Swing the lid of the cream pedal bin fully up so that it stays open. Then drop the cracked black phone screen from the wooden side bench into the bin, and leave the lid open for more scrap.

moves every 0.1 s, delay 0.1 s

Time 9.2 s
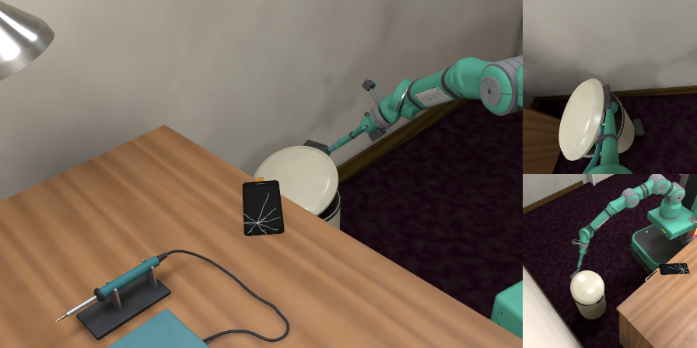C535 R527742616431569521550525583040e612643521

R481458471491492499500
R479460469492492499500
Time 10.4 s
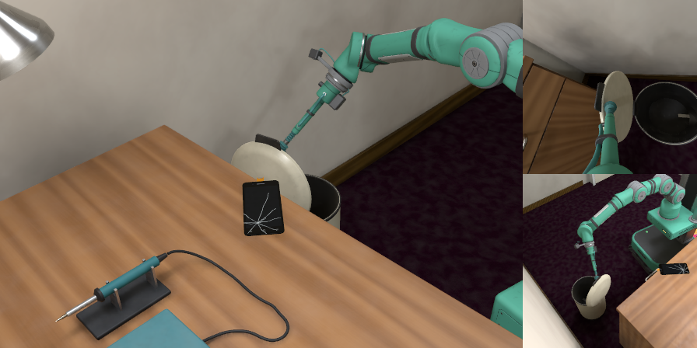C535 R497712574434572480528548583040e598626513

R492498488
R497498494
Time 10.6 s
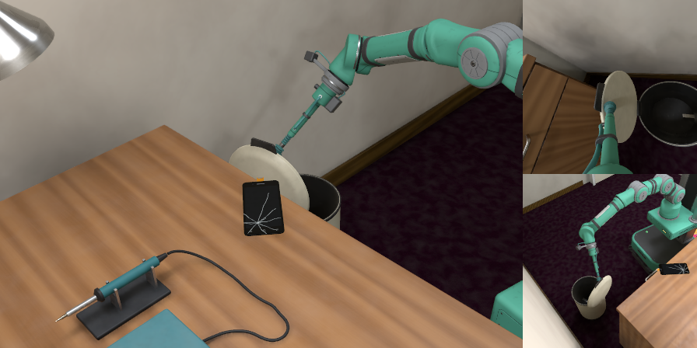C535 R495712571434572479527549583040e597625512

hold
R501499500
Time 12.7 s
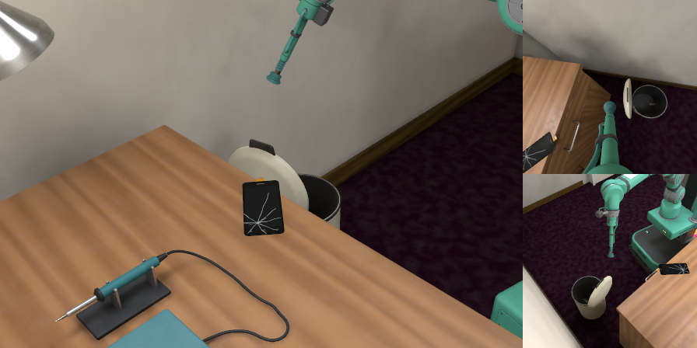C535 R496652546458591505540514591040e601585478

R498503448500498494500
R498504448500498494500
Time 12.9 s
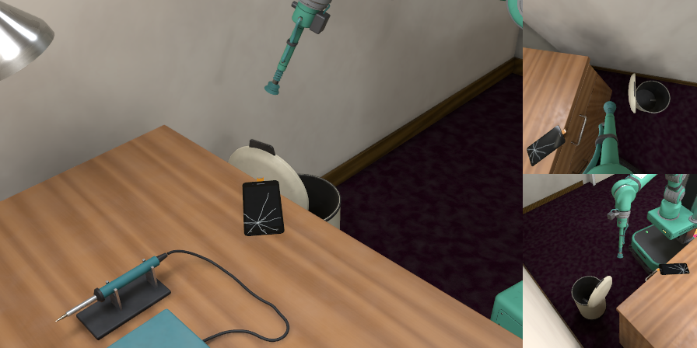C535 R495653535462592504539512591040e602582472

R497503448500498494500
R497503448500498495500
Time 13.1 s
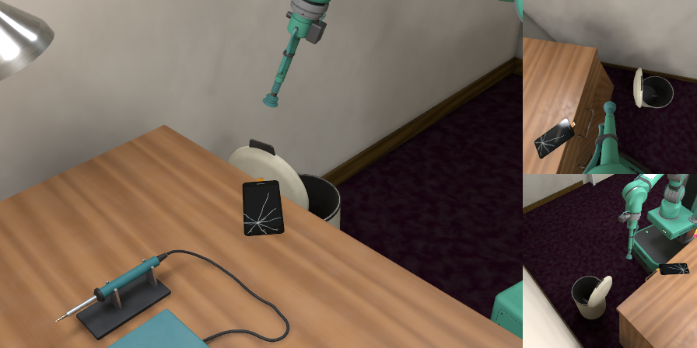C535 R494654523466594504538510592040e602581467

R498503447500498495500
R498503447500498494500
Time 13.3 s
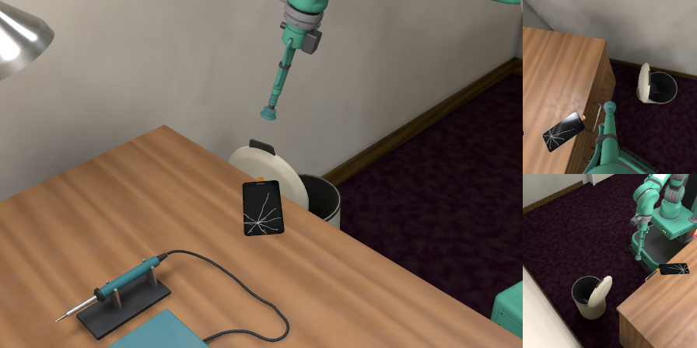C535 R493655512469595504537508592040e602579462

R497504448499498494500
R497503449499498495500
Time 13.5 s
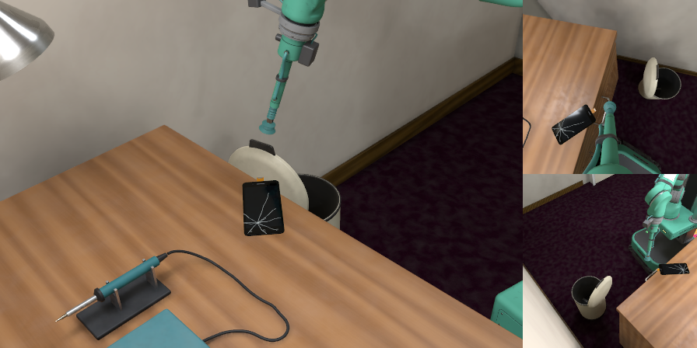C535 R492656500473596504537506593040e601579458

R498503450500498495500
R498503451500498495500
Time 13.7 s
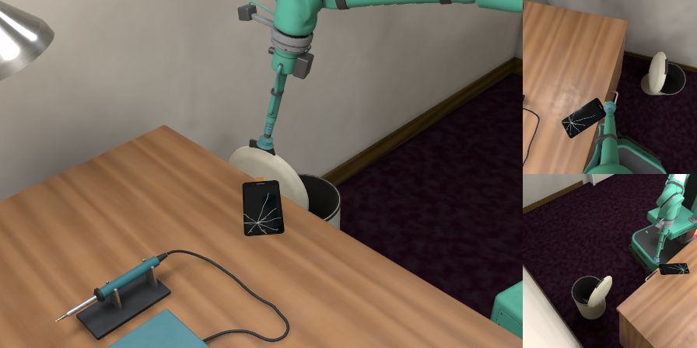C535 R491657489477597504535505593040e600579454

R498503458499498496500
R499501470499499497500
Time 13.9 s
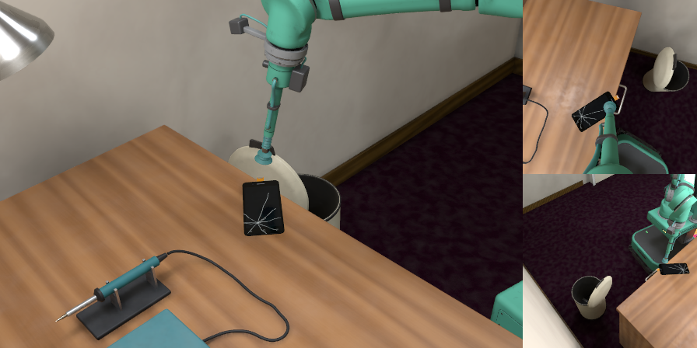C535 R491658478481598504534503594040e599579451

R499500482
R500499492
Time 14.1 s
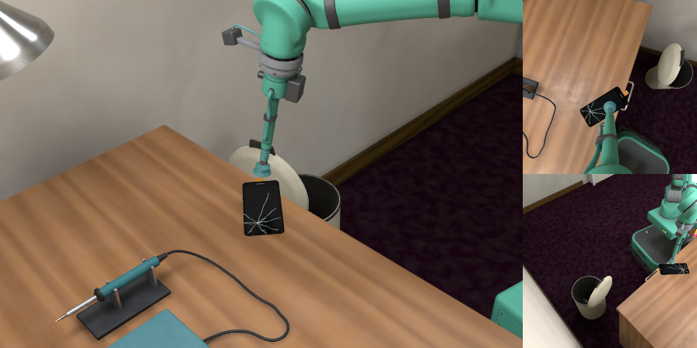C535 R490658472483598504534503594040e598579449

hold
hold
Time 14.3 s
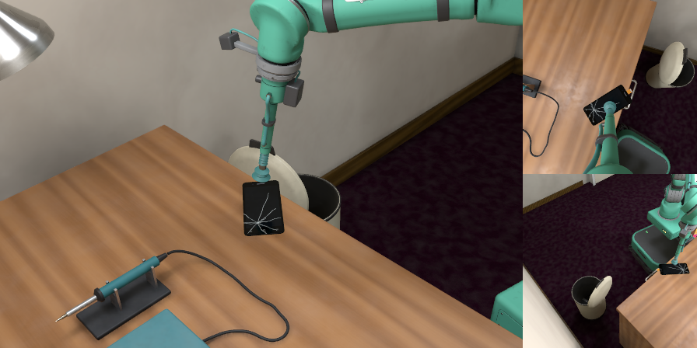C535 R490658471483598503534503594040e598579449

hold
hold
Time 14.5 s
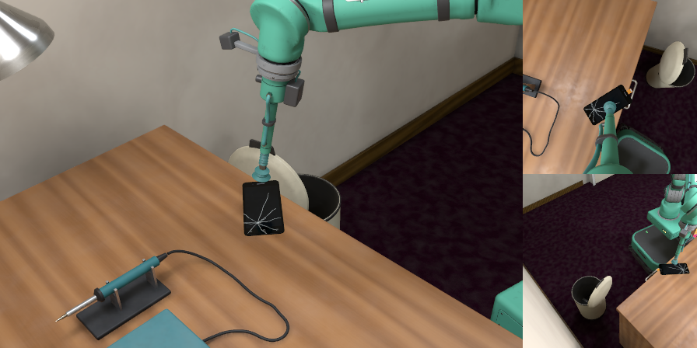C535 R490658471483598503534503594040e598579449

hold
R501500501
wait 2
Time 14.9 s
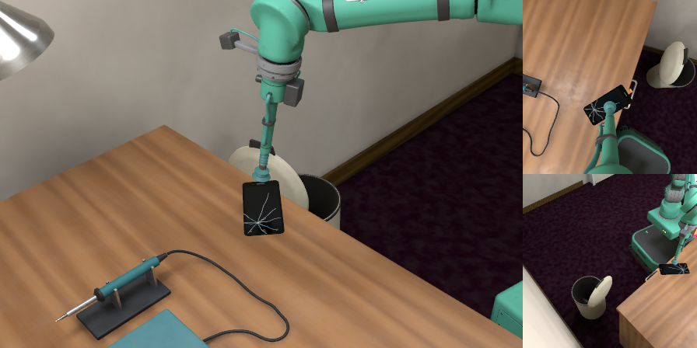C535 R490659471482598503534503594040e598579449

hold
R501505498500500496500
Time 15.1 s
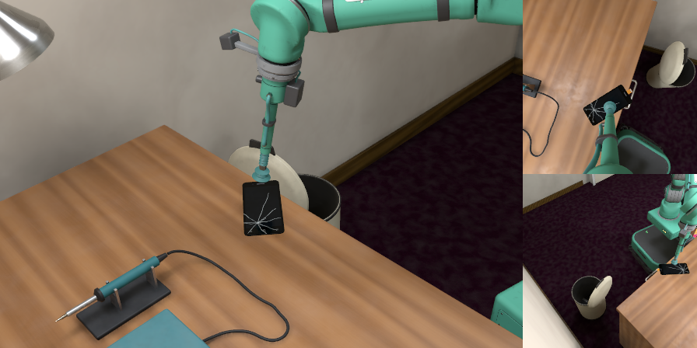C535 R490659471482598503534503594040e598579449

R501512496499500493460
R499519494498500490500
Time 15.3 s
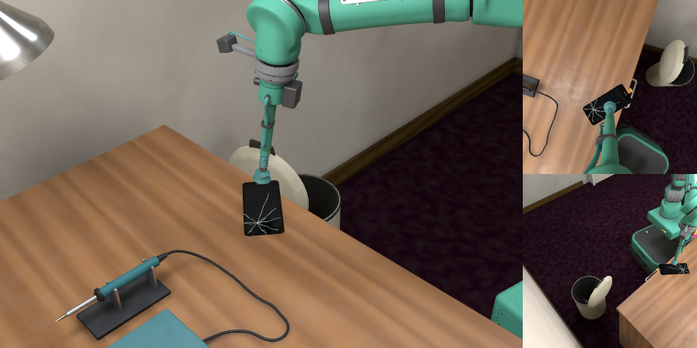C535 R490662471488599502534502594040e594581450

R499520494498500490500
R500522495499500492500
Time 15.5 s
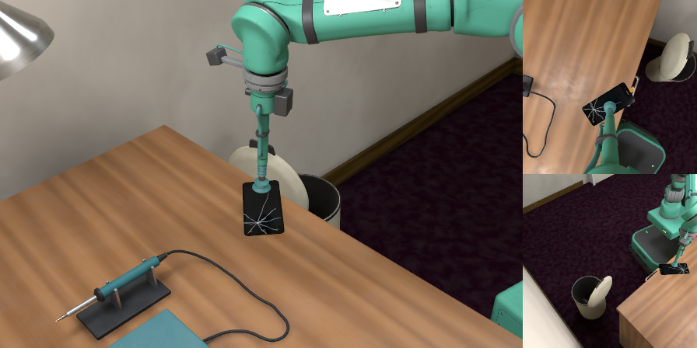C535 R490667469496600501534501594040e587585451

R501519498499500496500
R501516500
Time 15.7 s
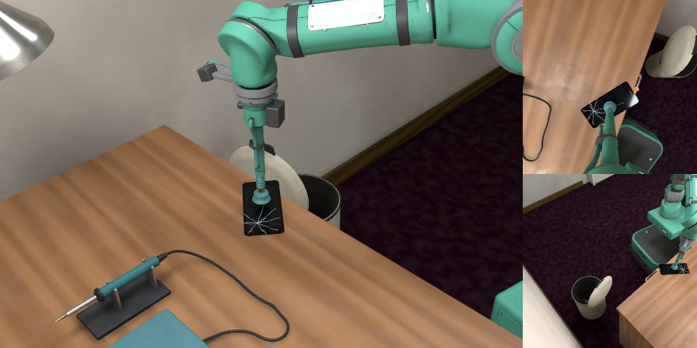C535 R490671468500600500534500594000e585588451

R501513500
R501506500
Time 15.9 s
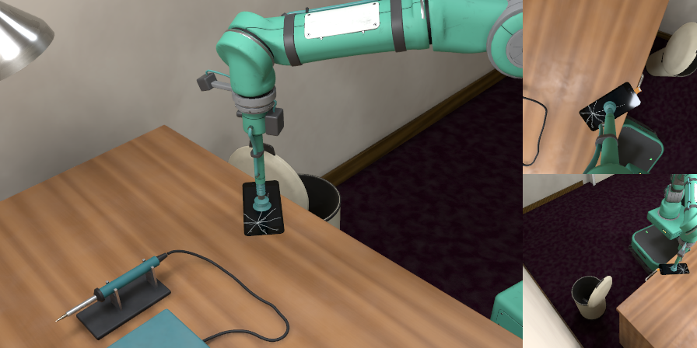C535 R490673469499600500534500594000e584588451

R501504500
R500497500
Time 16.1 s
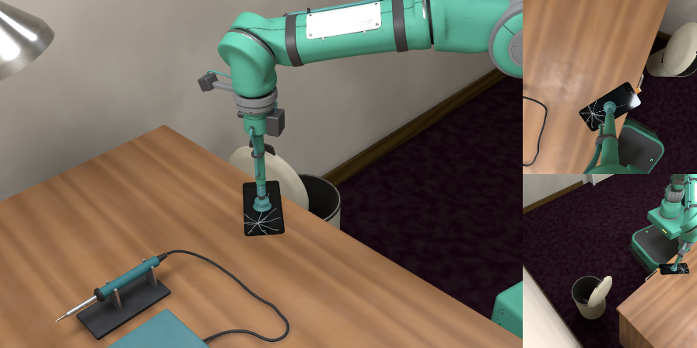C535 R490673468499600500534500594000e584588451

R500488501
R500476502500500502500
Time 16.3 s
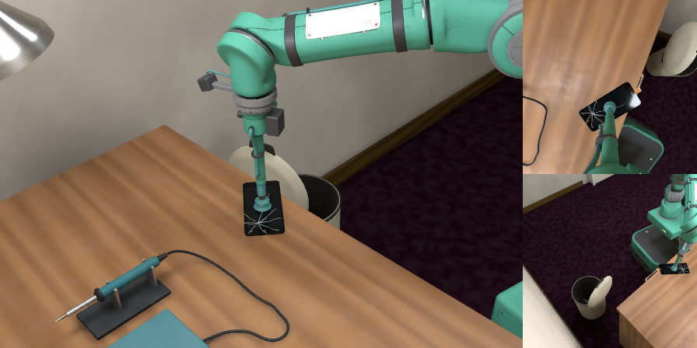C535 R490671468500600500534500594000e584588451

R501471504501500504500
R501472506501500506500
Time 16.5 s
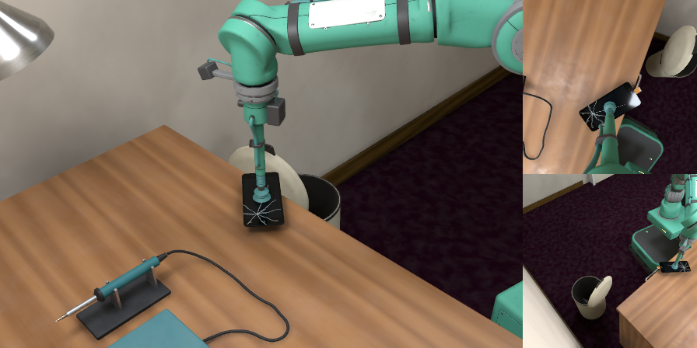C535 R490665469497600501534501594000e587586451

R501475508501500508500
R500481507501500507500
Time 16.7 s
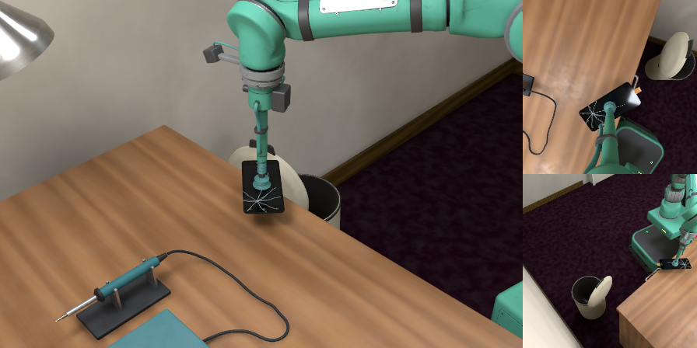C535 R490659471491600501534502594000e592582451

R500488505501500505500
R500495503
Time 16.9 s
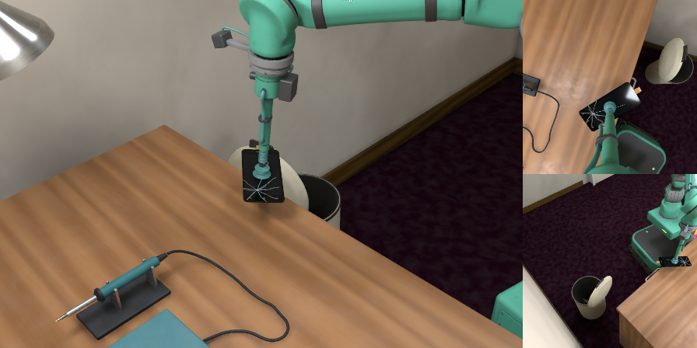C535 R490657472487599502534502594000e594581450

hold
hold
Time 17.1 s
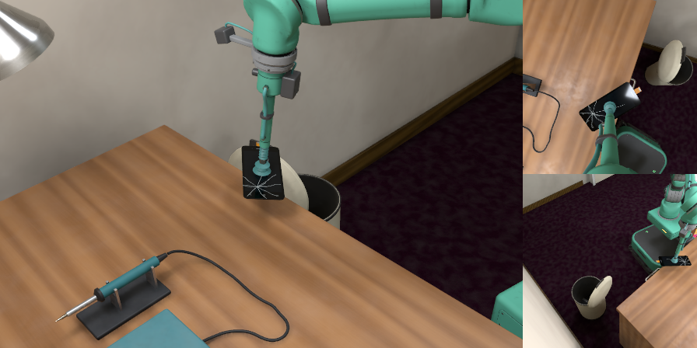C535 R491656472486599502534503594000e595580450

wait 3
R499501500
R498501500
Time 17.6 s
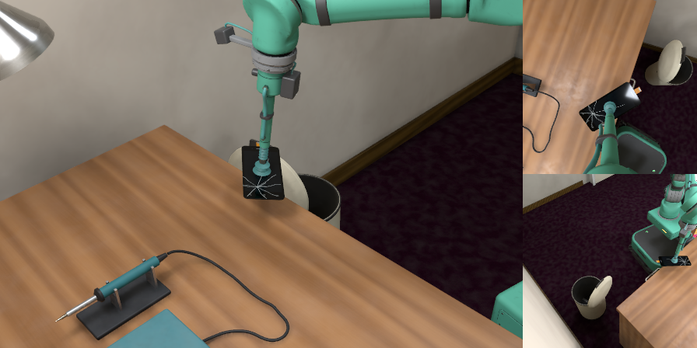C535 R490656472486599502534502594000e595580450

hold
hold
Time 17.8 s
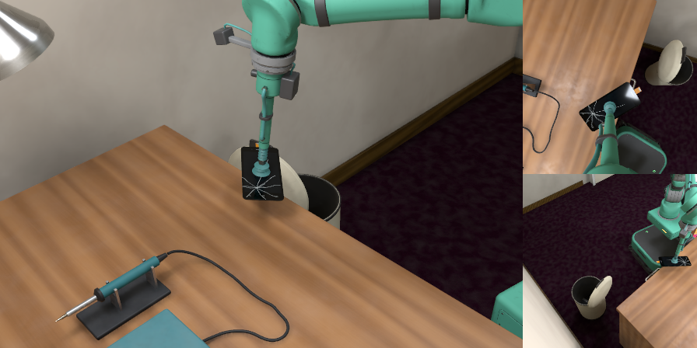C535 R490656472486599502534502594000e594581450

R500500501
hold
R501500507501500501500
R502499518502500501500
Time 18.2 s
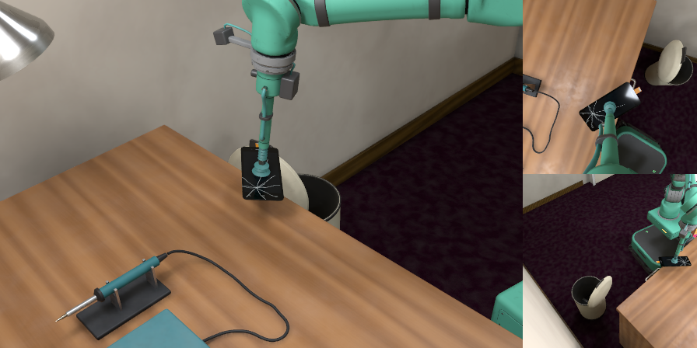C535 R490656472486599503534502594000e595580450

R504497532502500501500
R505497544503500502500
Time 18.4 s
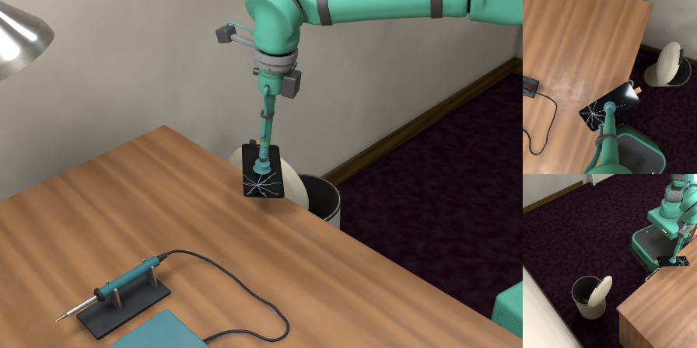C535 R491656477485599504534501594000e596580452

R506496551505501503500
R507496554506501503500
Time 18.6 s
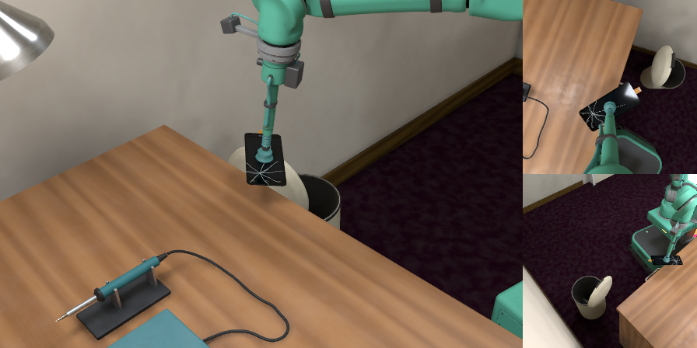C535 R492656487483598506534500594000e597580455

R507496555505501503500
R507497554505501502500
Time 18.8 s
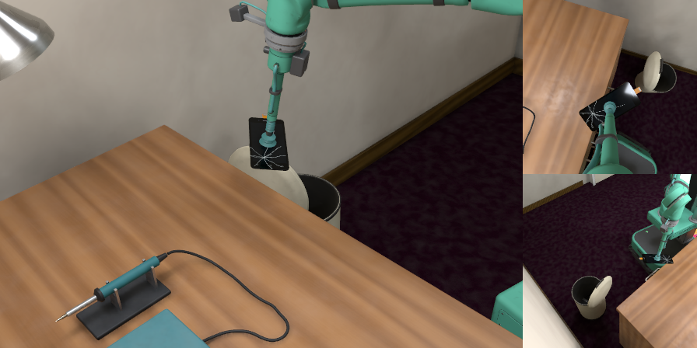C535 R494655499481598510535497594000e599580458

R506497554505500502500
R506497554506500503500
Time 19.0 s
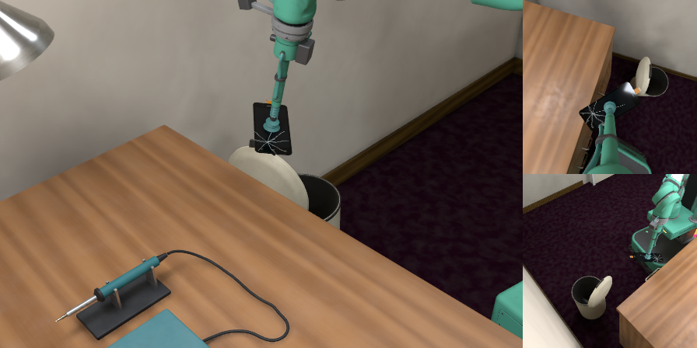C535 R496654511480597514535494593000e599580462

R507496555506501503500
R507496555505501503500
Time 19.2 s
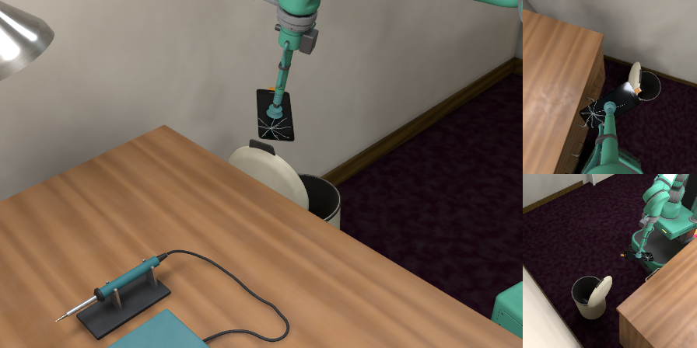C535 R498653523478596517535491593000e600581465

R507497555505501503500
R507497555506501503500
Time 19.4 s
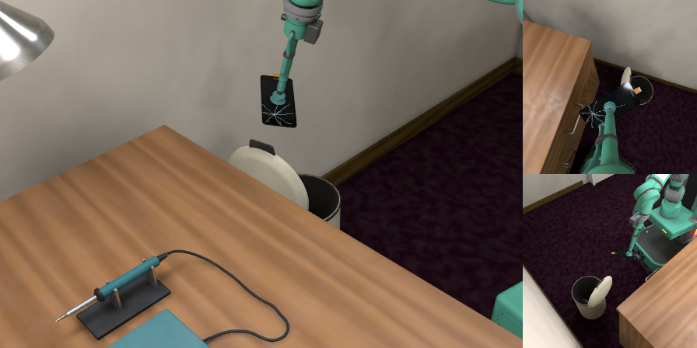C535 R500652535476595521536489593000e600582469

R506497554506501503500
R506499554505501503500
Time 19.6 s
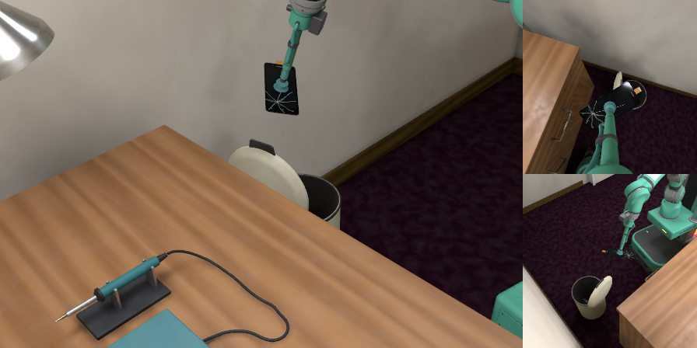C535 R501652547474593525537486592000e599584474

R507501554505501503500
R507504554505500503500
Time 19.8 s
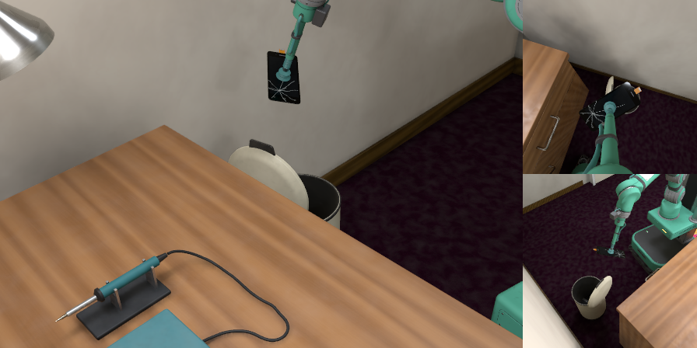C535 R503651558472592528538484591000e599586478

R506508554505500503500
R506513553505501503500
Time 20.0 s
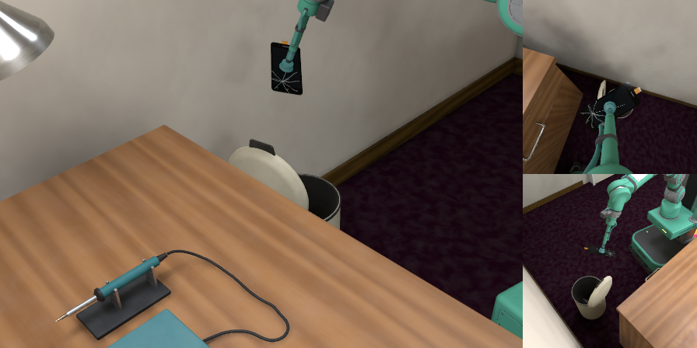C535 R505653570470590531538482591000e598590484

R506520550505501502500
R506526546505501502500
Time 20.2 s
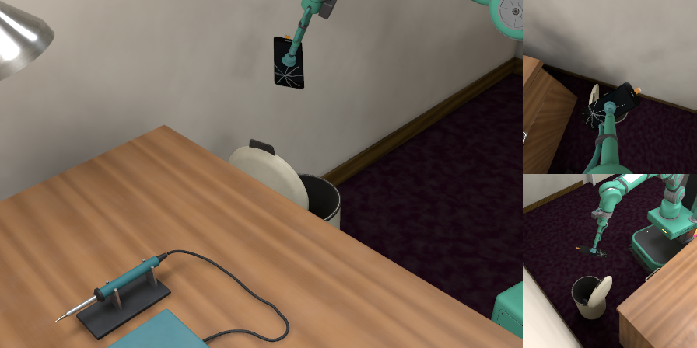C535 R506656581469589534539480590000e598594489

R505534542504501502500
R504540535503500502500
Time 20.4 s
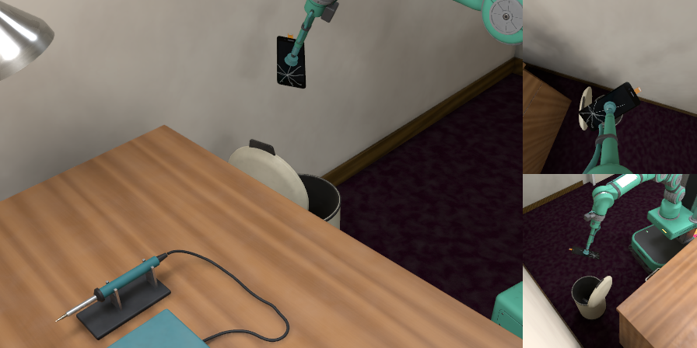C535 R508662591468587537540477589000e597598494

R503546528502500501500
R502550520
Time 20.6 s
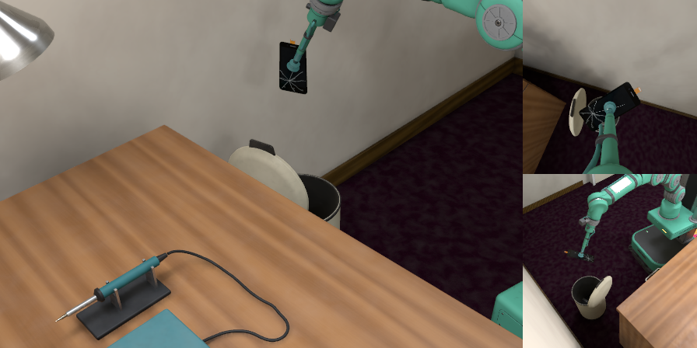C535 R509671598467586538540476589000e597603498

R500553512
R500554507
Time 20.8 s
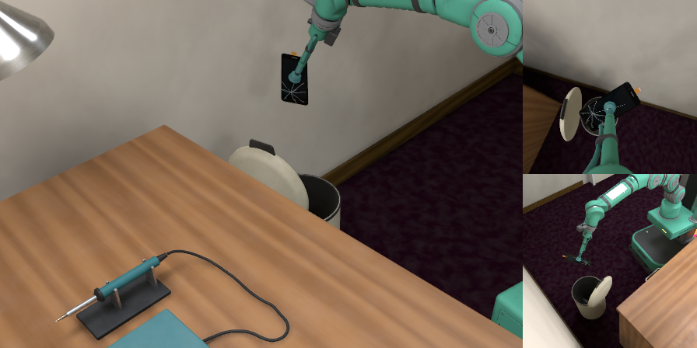C535 R509683602467586538540476588000e595607500

R500554503
R500555501
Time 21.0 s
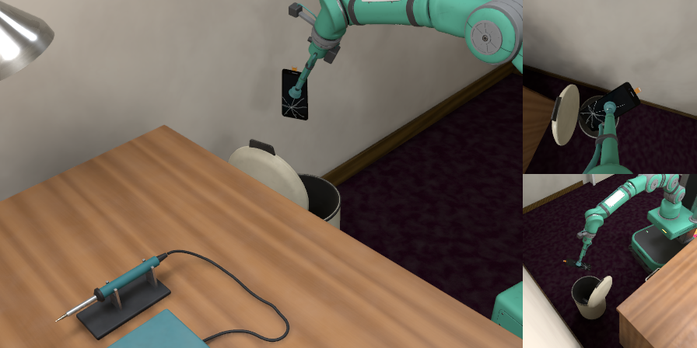C535 R509695603467586539540476588000e595611502

R500554500500500500500
R500554501499500499500
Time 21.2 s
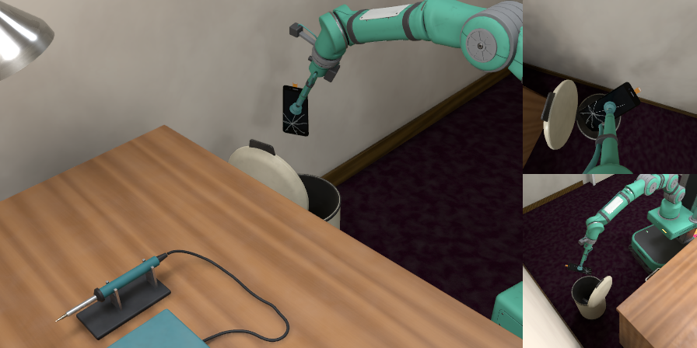C535 R509707603467586539540476588000e593616503

R500554501
R499555500
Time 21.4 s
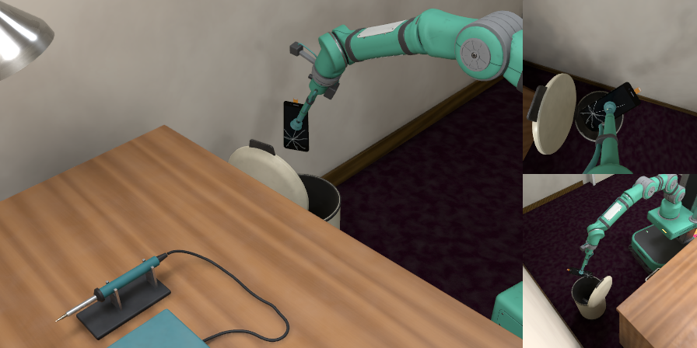C535 R509719603468587538540476589000e591622505

R499554499500500500500
R499554500
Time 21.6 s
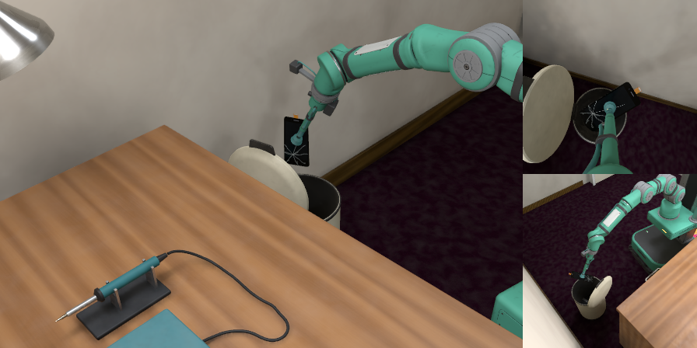C535 R509731602469587537540476589000e590628507

R499554499
R499555498
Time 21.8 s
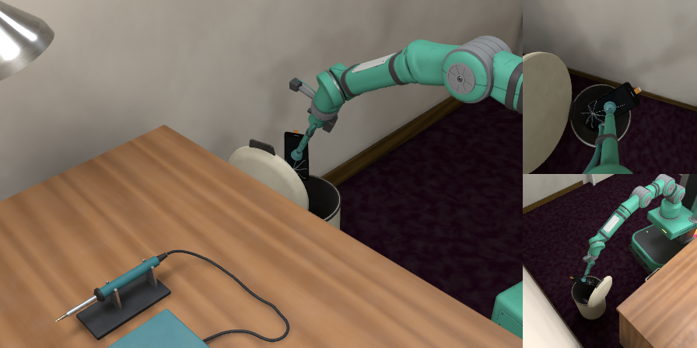C535 R509742602469587537540477589000e588635508

R498554499
R498553499
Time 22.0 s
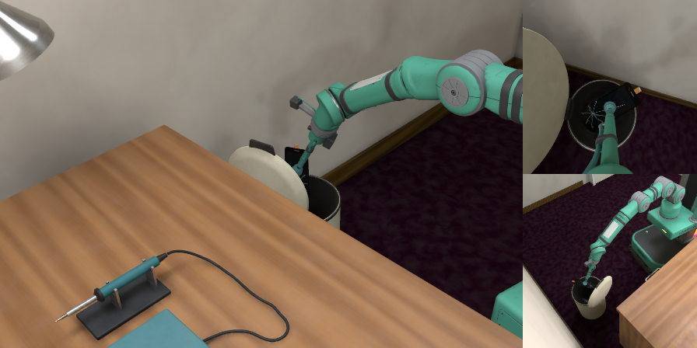C535 R509755602469587537540477589000e587644510

R499553499
R500552500
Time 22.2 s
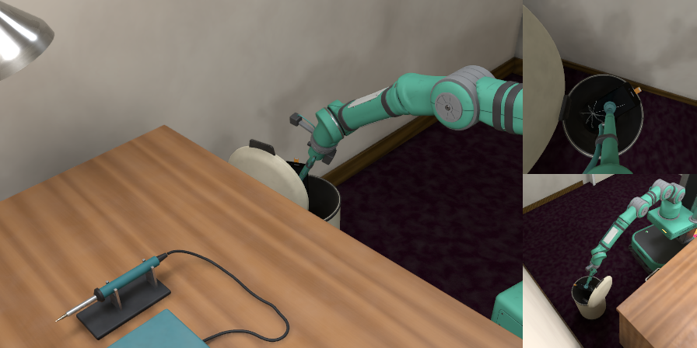C535 R509766602469587537540477589000e586652511

R500551500
R500548501
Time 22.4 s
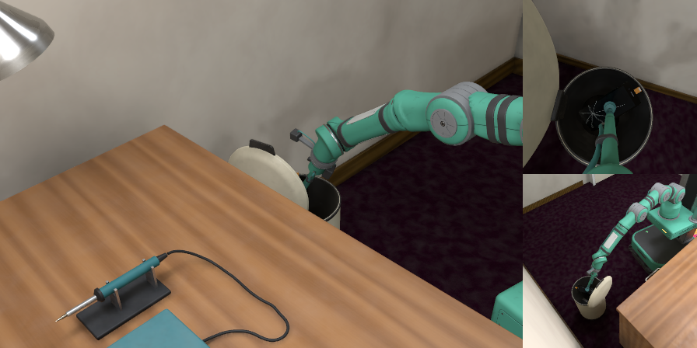C535 R509778601469588537540477589000e585662511

R500542500
R500531501
